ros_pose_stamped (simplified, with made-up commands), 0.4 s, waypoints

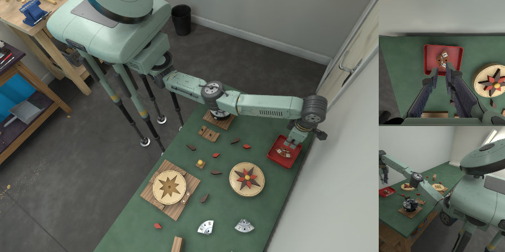R 908 -41 126, 1 1 -100, -2 -100 -1, 17. Base. Camera 824 -537 996, -33 36 -87, 85 52 -11
pose: {position: {x: 0.9077, y: -0.0409, z: 0.1258}, orientation: {x: -1.000, y: 0.012, z: -0.003, w: 0.003}}
gripper: {position: 0.0170}
base: {forward: 0.0000, left: 0.0000, turn_left: 0.000}

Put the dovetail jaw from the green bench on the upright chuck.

pose: {position: {x: 0.9065, y: -0.0406, z: 0.1461}, orientation: {x: -1.000, y: 0.012, z: -0.003, w: 0.001}}
base: {forward: 0.0000, left: -0.0001, turn_left: 0.000}
